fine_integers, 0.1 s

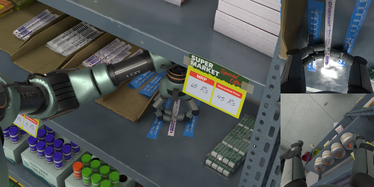R 656 -237 40, 0 0 -100, 0 100 0, 126, tips 0 -75 146, 12 74 147, -12 74 147. L 493 506 -1, 0 0 -100, 95 -33 0, 10, tips 0 14 129, 12 -13 130, -12 -13 130. Camera 260 -337 840, 12 75 -65, 99 -14 2
65622,-23732,4044,-5,-31397,20,12610,0,-7487,14559,1152,7361,14675,-1151,7361,14675,49349,50618,-126,-25546,-18197,20,994,0,1437,12886,1151,-1265,13001,-1151,-1270,12997

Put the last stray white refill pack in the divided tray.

65662,-23701,4034,-4,-31405,12,12610,0,-7487,14559,1151,7360,14675,-1152,7360,14675,49390,50597,278,-25565,-18204,45,0,0,1137,12797,1152,-1004,12926,-1151,-1028,12916
